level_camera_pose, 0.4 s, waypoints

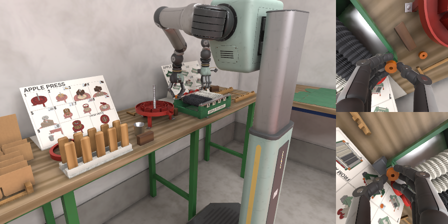R 266 388 1619, 0 100 0, 26 0 -97, 22, tips 0 -18 144, 23 12 145, 0 21 147, -23 7 142. L 52 390 1393, -1 100 0, -100 -1 -9, 22, tips 0 19 144, 23 -6 142, 0 -21 147, -23 -13 145. Base. Camera 499, 0 34 94, 100 1 0
R567597655500600500526500403022t500500500i500500500m500500500r500500500 L513598598499600500400499491022t500500500i500500500m500500500r500500500 B500500500

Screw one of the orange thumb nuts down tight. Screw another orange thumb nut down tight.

R567597655500600500448500414007t500521491i500493498m500482494 L513597599499600500432500574007t500479491m500516495r500507498
